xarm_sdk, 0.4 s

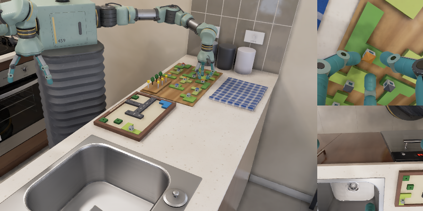R 424 -222 234, 0 0 -100, 0 100 0, 142, tips 0 -82 147, 71 41 147, -71 41 147. L 365 646 54, 0 0 -100, 3 -100 0, 32, tips 0 24 147, 20 -12 147, -21 -12 146. Base. Camera 1512 -333 694, -74 45 -49, 50 87 5
right.set_servo_cartesian([424.0, -222.1, 233.6, -180.0, -0.1, -180.0])
right.set_gripper_position(850)
right.move_thumb(0.0, -81.8, 146.7)
right.move_index(70.7, 40.8, 146.7)
right.move_middle(-70.7, 40.8, 146.7)
left.set_servo_cartesian([364.7, 646.4, 54.1, 180.0, -0.1, 2.0])
left.set_gripper_position(191)
left.move_thumb(0.0, 24.3, 146.5)
left.move_index(20.3, -12.1, 146.5)
left.move_middle(-20.7, -11.9, 146.5)
base.move(0.0, 0.0, 0.0)

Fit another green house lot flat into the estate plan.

right.set_servo_cartesian([423.7, -221.9, 233.7, -180.0, -0.1, -180.0])
left.set_servo_cartesian([366.6, 647.7, 36.0, 180.0, -0.1, 2.0])
left.set_gripper_position(161)
left.move_thumb(0.0, 20.3, 146.5)
left.move_index(17.3, -10.1, 146.5)
left.move_middle(-17.7, -9.9, 146.5)
base.move(0.0, 0.1, 0.0)
